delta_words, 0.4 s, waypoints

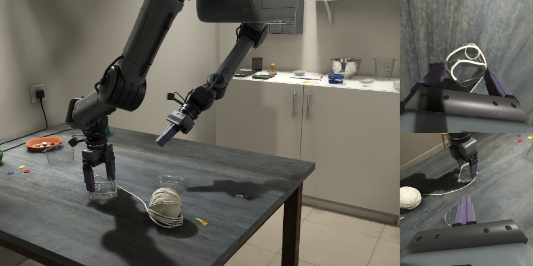R -140 447 1395, -68 62 -39, -50 0 87, 0. L -331 552 1301, 1 100 2, 49 -3 87, 87. Base. Camera 592, 0 29 96, 100 2 0

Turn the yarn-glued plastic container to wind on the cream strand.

R right 1 L right 12 down 1 near 13 ccw 34 close 1
